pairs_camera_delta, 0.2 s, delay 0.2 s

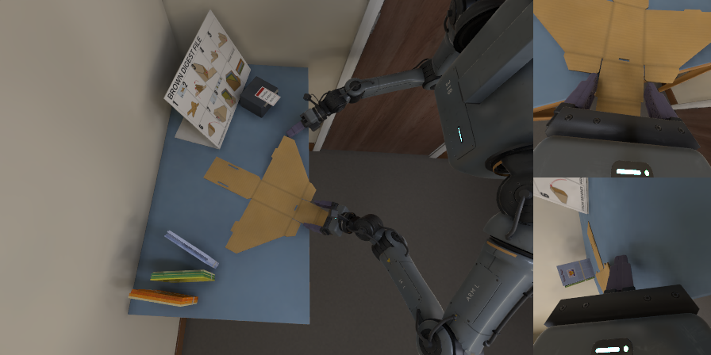R 95 -177 1138, -79 53 30, 35 -2 94, 0. L 167 133 1018, -69 -9 72, 46 -82 34, 83. Base. Camera 1828, 2 -38 -93

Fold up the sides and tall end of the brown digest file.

R: position x=-16 y=+18 z=-20 rotation rx=+0.2 ry=-2.4 rz=-5.7 | L: rotation rx=+0.0 ry=+0.0 rz=-0.1 grip=-6
